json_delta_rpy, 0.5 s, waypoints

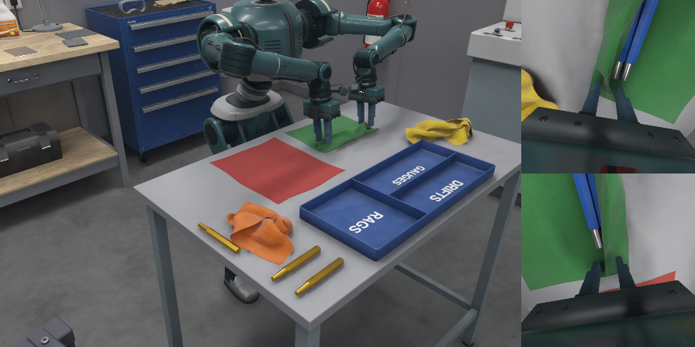R 380 -81 27, 15 1 -99, 99 1 15, 28. L 395 112 31, 12 -1 -99, -99 -1 -12, 28. Base. Camera 1262 -1114 665, -66 57 -49, 66 75 -2

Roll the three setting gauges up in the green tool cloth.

{"right": {"position": {"x": 0.0, "y": 0.0, "z": -3.6}, "rotation": {"roll": 0.0, "pitch": 0.1, "yaw": 0.0}}, "left": {"position": {"x": 0.2, "y": 0.1, "z": -4.8}, "rotation": {"roll": 0.1, "pitch": 0.4, "yaw": 0.1}}, "base": {"forward": -0.2, "left": 0.0, "turn_left": 0.0}}
